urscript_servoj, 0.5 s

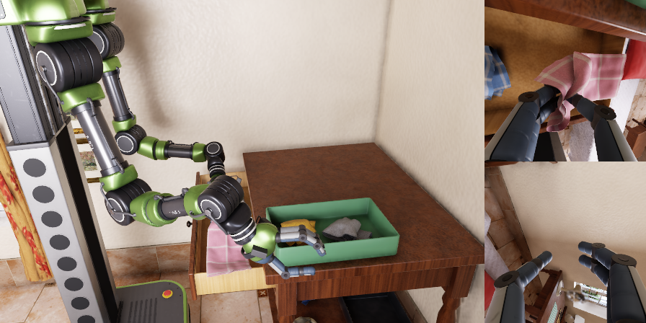R joints 45 14 101 10 -85 -30, 579 -611 1014, 90 -28 -32, 34 2 94, 40, tips 0 -29 146, 12 28 146, -12 28 147. L joints -20 -1 88 60 -72 91, 440 -55 782, 7 -36 -93, -11 -93 35, 0, tips 0 5 145, 12 -4 147, -12 -3 147. Torso joints 650. Base. Camera 363 -1187 1542, 12 89 -43, 99 -16 -5
servoj([0.7920, 0.2524, 1.7673, 0.1759, -1.4899, -0.5280]) # right
rq_move(175) # right
set_thumb([0.000, -0.029, 0.146]) # right
set_index([0.012, 0.028, 0.146]) # right
set_middle([-0.012, 0.028, 0.147]) # right
servoj([-0.3535, -0.0114, 1.5428, 1.0465, -1.2620, 1.5806]) # left
rq_move(255) # left
set_thumb([0.000, 0.005, 0.145]) # left
set_index([0.012, -0.004, 0.147]) # left
set_middle([-0.012, -0.003, 0.147]) # left
set_torso([0.650])
set_base([0.000, 0.000, 0.0000])

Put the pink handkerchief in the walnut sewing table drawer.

servoj([-0.2776, -0.0208, 1.4988, 1.0860, -1.3004, 1.4892]) # left
set_thumb([0.000, -0.026, 0.124]) # left
set_index([0.012, 0.023, 0.131]) # left
set_middle([-0.012, 0.023, 0.131]) # left
